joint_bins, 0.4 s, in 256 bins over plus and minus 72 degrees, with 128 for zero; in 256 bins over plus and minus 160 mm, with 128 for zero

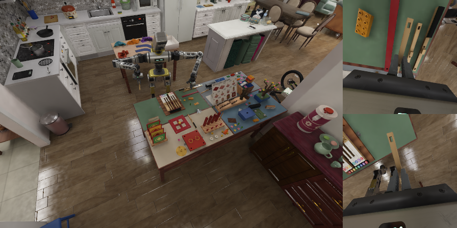R joints 106 69 -90 123 102 -99 55, 350 -270 282, 0 0 -100, 0 -100 0, 8. L joints 84 89 -109 119 77 -68 -44, 309 393 81, 1 0 -100, -97 -23 -1, 11. Torso joints 455. Base. Camera 1677 -149 1407, -59 12 -80, 17 99 3

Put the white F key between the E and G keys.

129 128 127 128 128 128 128 0 150 113 124 131 138 113 170 0 127 128 128 128
